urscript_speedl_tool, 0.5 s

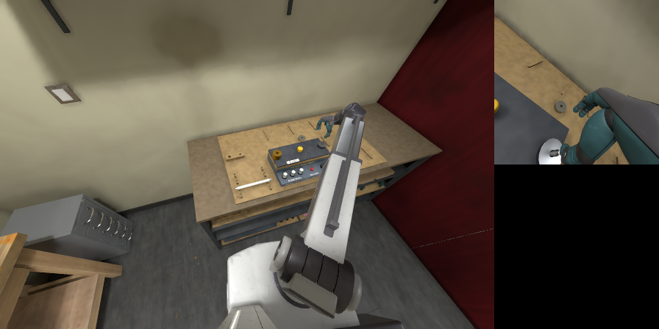R 436 652 729, 1 100 -2, -29 2 96, 59, tips 15 10 122, 24 84 123, 6 85 123, -8 31 78, -19 32 70. Base. Camera 1658, 0 80 60, 100 0 0

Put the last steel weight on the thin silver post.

speedl(in_tool([0.024, 0.176, 0.125, -0.01, 0.00, 0.00]), a=5)
rq_move(92)
set_thumb([0.000, 0.000, 0.000])
set_index([0.000, 0.000, 0.000])
set_middle([0.000, 0.000, 0.000])
set_ring([0.000, 0.000, 0.000])
set_little([0.000, 0.000, 0.000])
set_base([0.000, 0.000, 0.000])
